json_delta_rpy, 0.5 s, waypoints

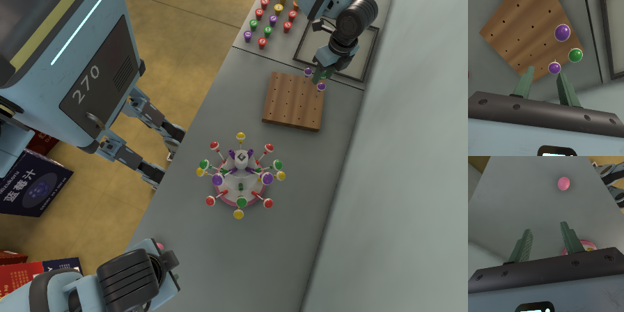R 409 -343 1008, -1 0 -100, -82 57 0, 50. L 601 313 948, -4 -7 -100, 64 77 -8, 41. Base. Camera 532 -232 1609, -13 29 -95, 93 37 -1

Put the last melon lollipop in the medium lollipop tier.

{"right": {"position": {"x": 0.0, "y": -0.1, "z": -0.3}}, "left": {"position": {"x": 6.3, "y": 56.5, "z": -22.4}, "rotation": {"roll": 4.3, "pitch": -2.3, "yaw": -1.9}, "grip": 0.35}}
